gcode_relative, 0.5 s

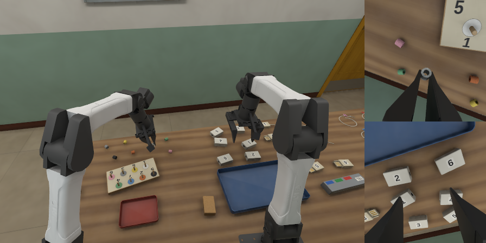R 395 -296 919, 1 2 -100, 0 100 2, 75. L 442 80 875, 21 -19 -96, -12 97 -22, 15. Camera -76 -7 1453, 75 -6 -66, -8 -100 0

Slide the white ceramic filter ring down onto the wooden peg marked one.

T2 G91 G1 X-26.4 Y10.6 Z8.3 A-5.8 B16.0 C11.2 S13.6
